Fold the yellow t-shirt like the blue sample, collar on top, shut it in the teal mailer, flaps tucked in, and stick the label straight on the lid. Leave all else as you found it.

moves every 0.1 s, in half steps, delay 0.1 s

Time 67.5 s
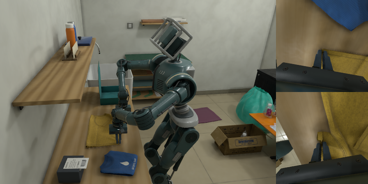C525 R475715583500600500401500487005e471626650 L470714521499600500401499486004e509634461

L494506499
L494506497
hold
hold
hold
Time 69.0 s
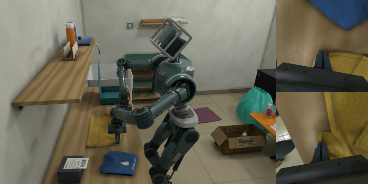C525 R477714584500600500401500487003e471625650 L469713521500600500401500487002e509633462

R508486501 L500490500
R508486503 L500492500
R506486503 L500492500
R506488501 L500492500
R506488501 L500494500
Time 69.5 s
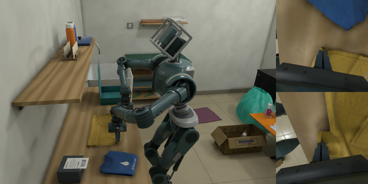C525 R479710584500600500401500487003e471622651 L470711521500600500401500486002e509632461

R506490503 L500496500
R504490503 L500496500
R502492502 L500496500
hold
hold
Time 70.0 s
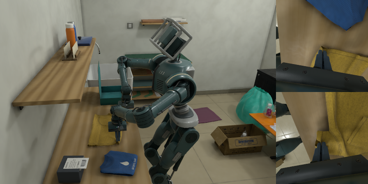C525 R480707585500600500401500487003e472621652 L470710521500600500401500486002e509631461

hold
L500500500
R500496500 L498498500
R496490499
R490484497 L498498500
R488480496 L498496500
R486478496 L496494499
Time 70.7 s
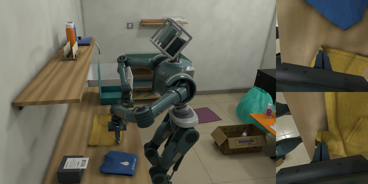C525 R480705585500600500401500487003e472620653 L469709521500600500401500486002e509631461

R484476498 L496494499
R482476498 L496496499
R482476498 L496496499
R482478496 L496494499
R482482496 L496494499
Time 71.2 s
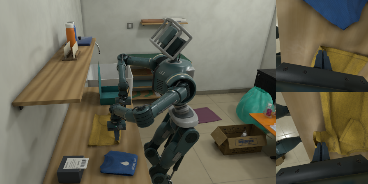C525 R475698584500600500401500487003e472616653 L468708520500600500401500486002e509630461

R480484497 L494496499
R476488497 L494498499
R474490496 L494498499
R471490494 L492498499
R469490494 L490496499
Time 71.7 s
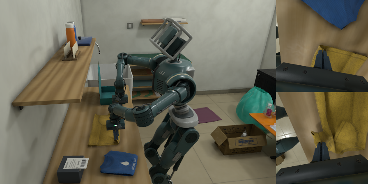C525 R469694583500600500401500487003e472614653 L467706520500600500401500487002e508630461

R466492495e499492494 L490496499
R466494495e499490494 L492498499
R468496496 L492500499
R468500496 L490500499
R468504496 L490500499
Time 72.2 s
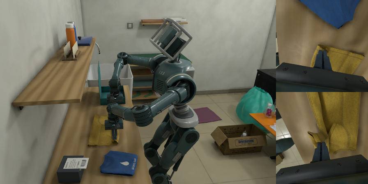C525 R460692581500600500401500487003e472613651 L465706520500600500401500486002e508630462

R469506494 L492502499
R468510496 L492504499
R468514496 L490504499
R470518496 L490504499
R472518496 L492504499
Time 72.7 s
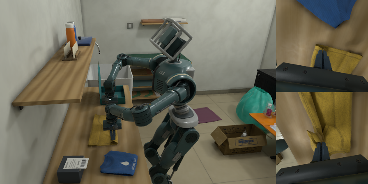C525 R451695580500600500401500487003e471616648 L462706519500600500401500486002e507630463

R472518496 L492504499
R474520496 L492504499
R476522497 L494506499
R478522497 L494508499
R480524497 L494508499
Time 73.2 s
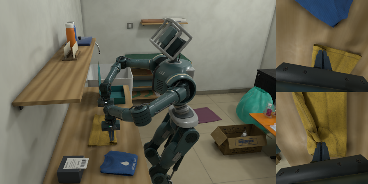C525 R444700579501600500401501487003e470620644 L460708519500600500401500486002e506631464

R482528498 L494510499
R482528498 L494510499
R484524498 L494508499
R486520498 L496506499
R490514499 L498506500
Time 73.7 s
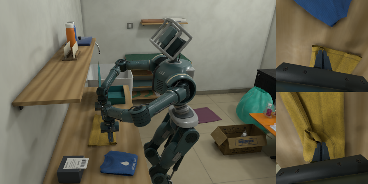C525 R439707579501600500401501487003e469624641 L458710519500600500401500486002e505632465

R496506499
hold
hold
hold
R496500499 L496498499
R492500499 L494498499
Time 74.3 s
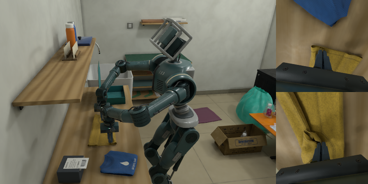C525 R438709578500600500401500487003e469626640 L458711519500600500401500486002e505632465

R490500499 L492500499
R490498499 L490500499
R488498500 L490500499
R488500500 L490500499
R486500500 L488500500
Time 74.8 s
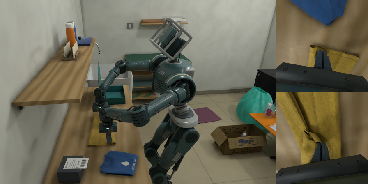C525 R435709578500600500401500487003e469626639 L455711519500600500401500486002e504632466

R486498498 L488500500
R488498498 L490500499
R490500501 L490500497
R490500501 L492500499
R490500499 L492500499
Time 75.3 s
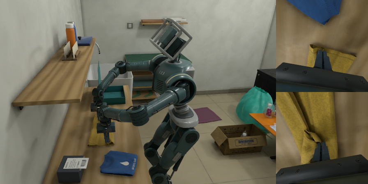C525 R432709578500600500401500487003e469627637 L453710518500600500401500486002e503633467

hold
hold
hold
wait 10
R506492501 L502498500
R514482504
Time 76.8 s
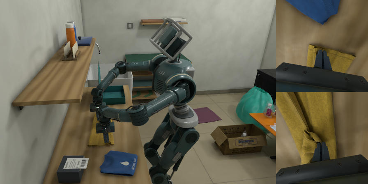C525 R431709578500600500401500487003e469627636 L452710518500600500401500486002e503633468

R520476505 L504496501
R522472503 L504496501
R524470503 L504496501
R526470504 L506498501
R526470504 L506496501
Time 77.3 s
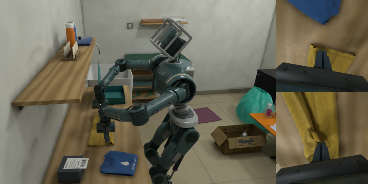C525 R436702579500600500401500487003e469622641 L453710518500600500401500486002e503632467

R526472504 L506496501
R528476504 L506496501
R530478504e504476515 L506496501
R532476504 L506496501
R534478505 L508496501
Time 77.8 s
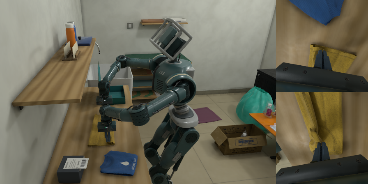C525 R443695580500600500401500487003e470617646 L454709519500600500401500486002e504632466

R536480505 L506496501
R533480507 L506496501
R532480504 L506496501
R530482504 L504496501
R528484504 L504498501
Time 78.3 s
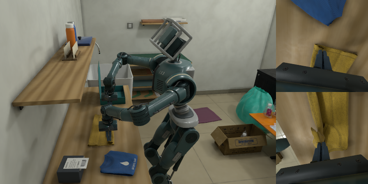C525 R453689581500600500401500487003e472612650 L456707519500600500401500487002e505631466

R522488503 L504498501
R512494502
hold
hold
hold
hold
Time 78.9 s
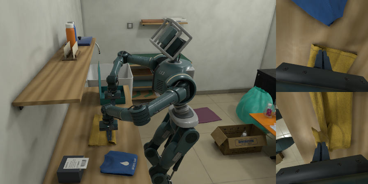C525 R457686582500600500401500487003e472611652 L457707519500600500401500486002e505631465

hold
R494504499501500496500 L498500500500500498500
R486508498501500494500 L498502500
R480512497501500492500 L498504500501500496500
R478512497501500490500 L498504500501500494500
R476514497502500488500 L496502499501500494500
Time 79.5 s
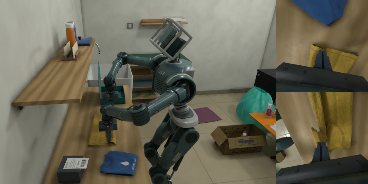C525 R454688581505600501401505487002e472612650 L456707519502600500401502486002e504631466

R474516496502498488500 L496502499501500494500
R472516496500498488500 L496504499501500494500
R474516496502500488500 L496504499501500492500
R476518497501500490500 L496504499501500492500
R478518497501500490500 L496504499503500492500
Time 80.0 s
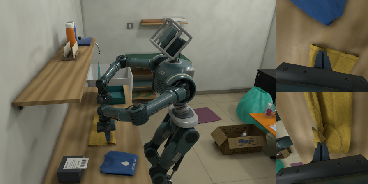C525 R448692581516599502402516487002e470617644 L455708519508600501401508486002e503632468

R480518497501500490500 L496504499501500492500
R482520498501500490500 L496502499501500492500
R484524498501500492500 L494504499501500494500
R484526498501500492500 L494504499501500494500
R484526500501500492500 L496504499501500492500
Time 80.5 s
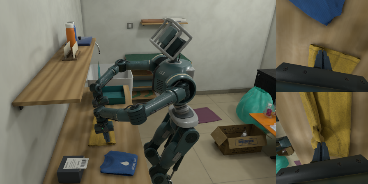C525 R442698580526596503404526487002e469623637 L454709519515599503402516487002e501633471

R484526498501500492500 L496504499501500492500
R486526498501500492500 L496504499501500494500
R488526498501500494500 L496502499501500494500
R486524498501500494500 L498502500501500494500
R488522498501500494500 L498502500501500494500
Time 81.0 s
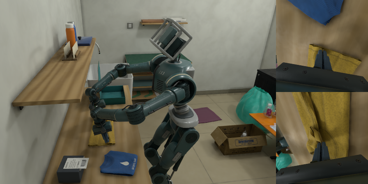C525 R438705580533594504406533487002e469630629 L453710518521598504403522487002e499635474

R490518499501500496500 L496502499501500496500
R492514499501500496500 L496502499501500496500
R494508499
hold
hold
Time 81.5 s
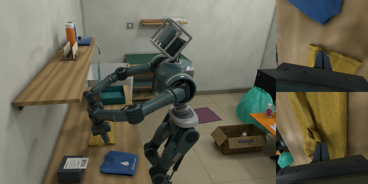C525 R436709579537593504408537487002e470634622 L452711518525597504404526487002e498635476

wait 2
R500500500500500500520 L500500500500500500520
R498500500 L498500500
R496500499 L496500499
R496500499 L494500499
R494500499 L494500499
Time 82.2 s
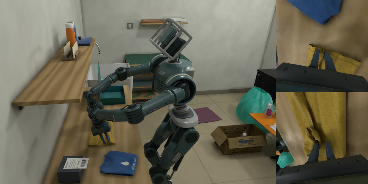C525 R435709579537593504408537487023e470635622 L452711518525597504404526487022e498635476

R492498499 L492500501
R492498499 L492500501
R488498498 L488498498
R484498498 L486498498
R480498497500500502500 L482496498
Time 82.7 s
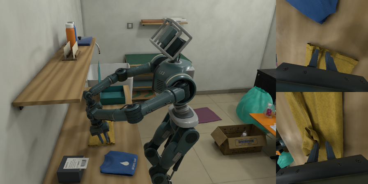C525 R433709579537593504408537487022e471635618 L449711518525597504404526487022e497636478

R478496497499500504500 L478494499
R478494497501500506500 L478492499
R478494497501500506500 L480492497
R482494498499500506500 L484492496
R488494498499500508500 L488490496
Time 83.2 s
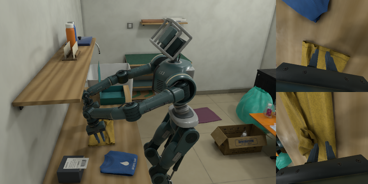C525 R427708578534594504407534487022e473636610 L444709518525597504404526487022e494635482

R492488503499500510500 L494486497500500502500
R495484505498500512500 L499484496499500506500
R497478510498500514500 L499480492499500510500
R498474512498500516500 L497476492498500512500
R498470516498500518500 L497472494498500514500e512472473
